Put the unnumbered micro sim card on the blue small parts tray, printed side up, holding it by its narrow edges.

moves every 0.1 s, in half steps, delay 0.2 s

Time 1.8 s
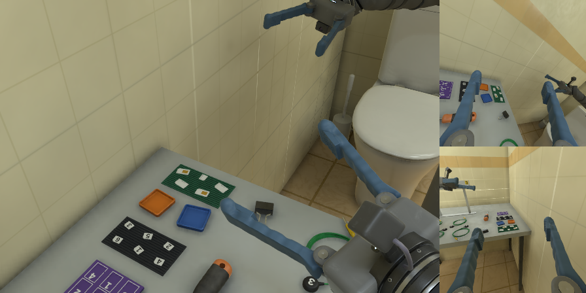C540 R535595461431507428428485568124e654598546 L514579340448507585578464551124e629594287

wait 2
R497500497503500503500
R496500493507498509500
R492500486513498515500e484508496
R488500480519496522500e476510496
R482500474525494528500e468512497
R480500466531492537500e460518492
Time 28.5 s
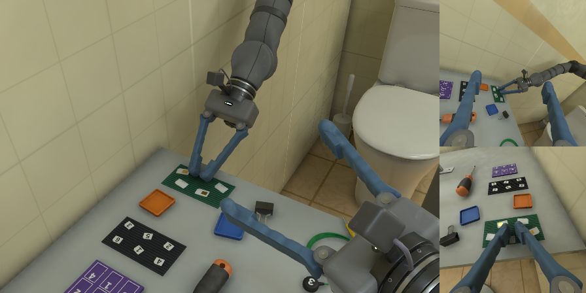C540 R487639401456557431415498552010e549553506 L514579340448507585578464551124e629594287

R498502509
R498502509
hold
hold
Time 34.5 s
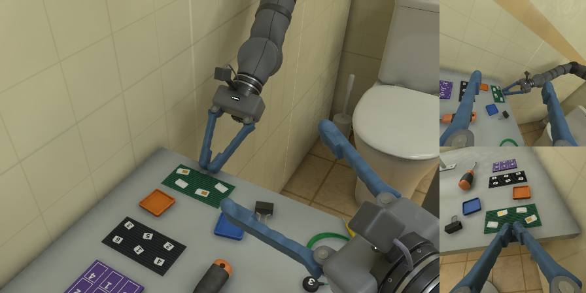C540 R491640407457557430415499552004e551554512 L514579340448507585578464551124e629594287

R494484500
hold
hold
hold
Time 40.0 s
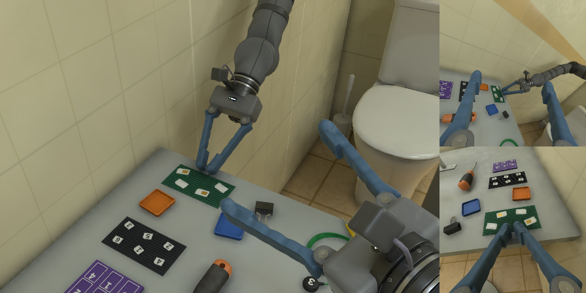C540 R490640406458557429414500551006e551554511 L514579340448507585578464551124e629594287

hold
hold
hold
hold
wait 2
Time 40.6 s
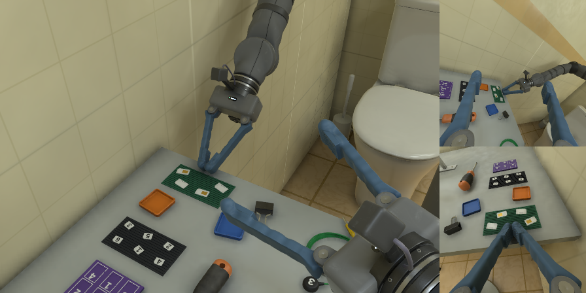C540 R490640406458557429414500551000e551554511 L514579340448507585578464551124e629594287

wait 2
R502504501
R503504503
R504504505
R504504507
R504504507
R504504507
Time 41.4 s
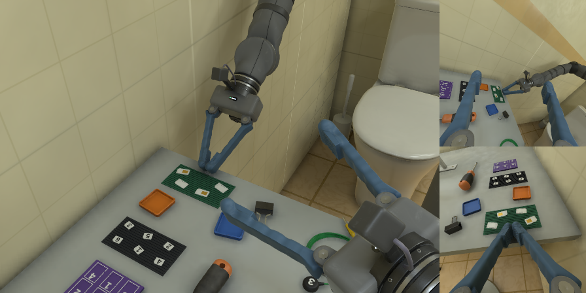C540 R490640407458557429414500551000e551554512 L514579340448507585578464551124e629594287

hold
hold
R502500501
R500496500500500500512
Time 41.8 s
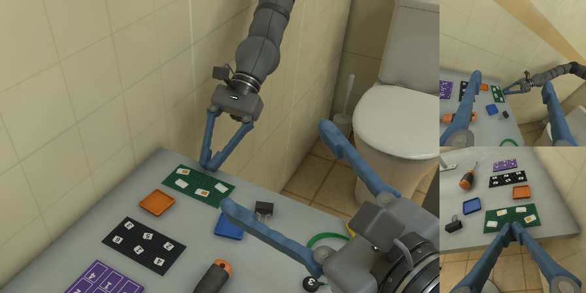C540 R491640407458557429414500551000e552554512 L514579340448507585578464551124e629594287

R495490497
R488484493500502500500
R488484493
hold
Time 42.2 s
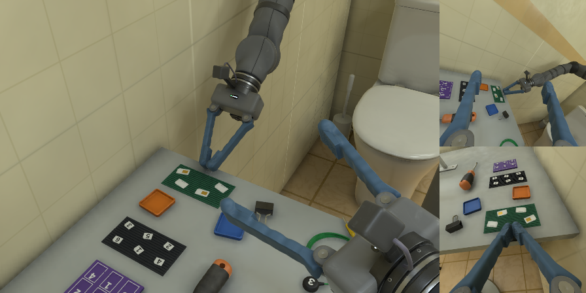C540 R490638407458557429414500552007e551553512 L514579340448507585578464551124e629594287

R496496501500502500500
hold
R500500500
hold
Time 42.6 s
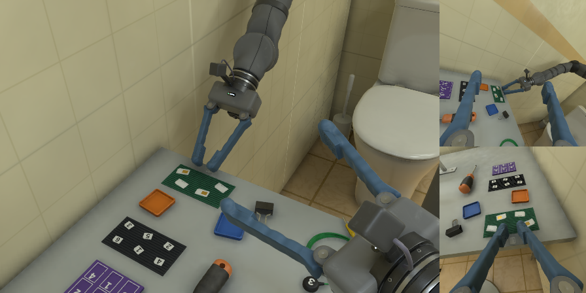C540 R489637407457557430415500552018e551552511 L514579340448507585578464551124e629594287

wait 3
R504502499500500500489
R506504500500502500500
R508508500
R508510500500504500500
R506508500
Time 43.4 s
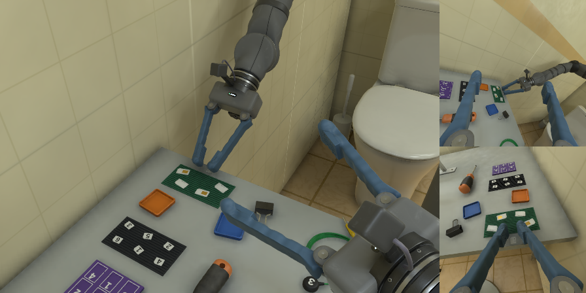C540 R490638406457557430415500553018e551552511 L514579340448507585578464551124e629594287

hold
hold
hold
hold
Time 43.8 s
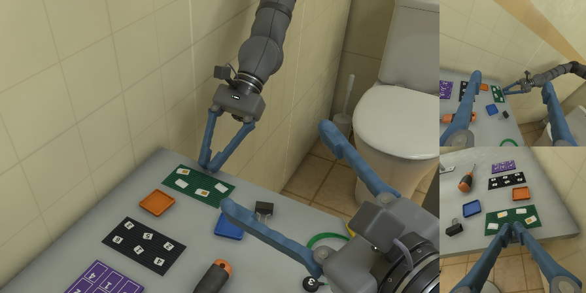C540 R491639407456557431416500554004e551553512 L514579340448507585578464551124e629594287

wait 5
R500504500
R500506500
R500508500
R500506500
R501504502
R503504503500498500500
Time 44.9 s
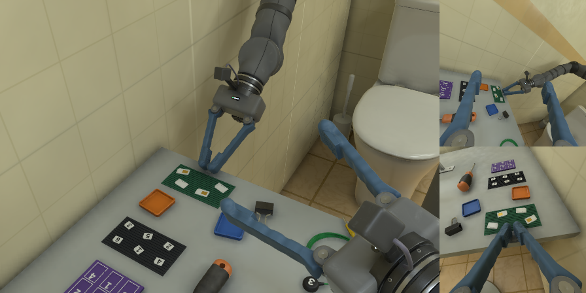C540 R491640407456557431416500554004e551554512 L514579340448507585578464551124e629594287

R504504505
R504504507
R504504507500498500500
R506504507
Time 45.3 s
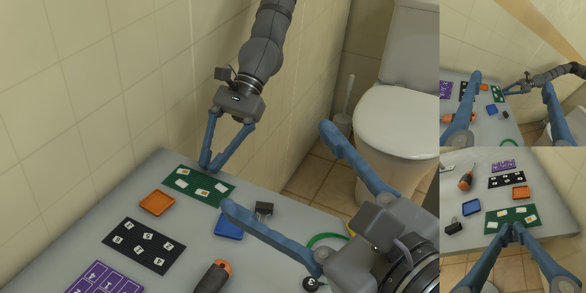C540 R491640407456557430415500553004e552554512 L514579340448507585578464551124e629594287

R506504507502498499500
R506504507
hold
hold
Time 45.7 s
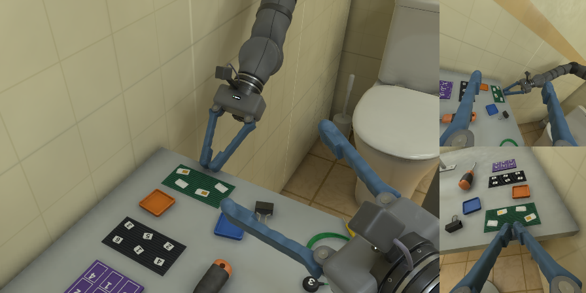C540 R491640408457557430415500552004e552554513 L514579340448507585578464551124e629594287

R502502501
R502502501
R502500501
R502496499500498500506
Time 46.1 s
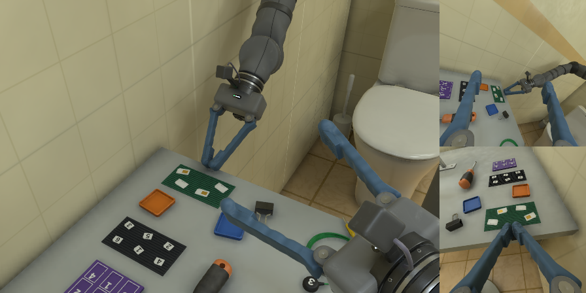C540 R492640408457557430415500552000e552554513 L514579340448507585579464551124e629594287

R500494500
R498490501500500500516
R497488503
R497488503
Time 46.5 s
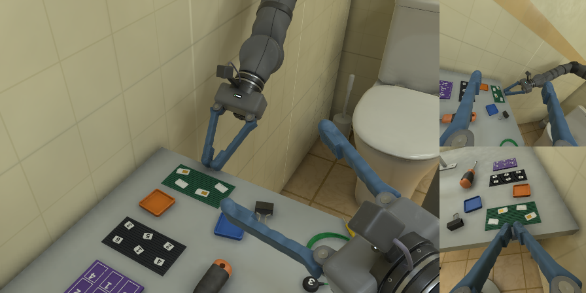C540 R492639408457557430414500552018e552553514 L514579340448507585578464551124e629594287

R497492503
hold
hold
hold
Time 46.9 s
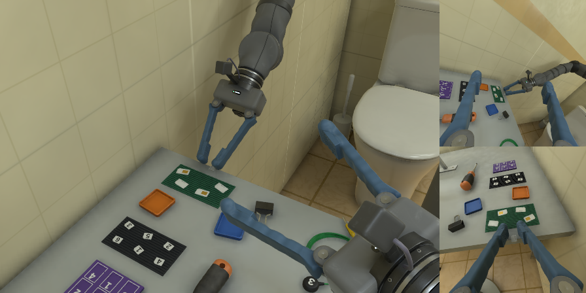C540 R491637409457557430415500552018e552551514 L514579340448507585578464551124e629594287

R502502499500500500488
R503504497500498500500
R503508497500496500500
R503510497
R501508498
R501504498500498500500
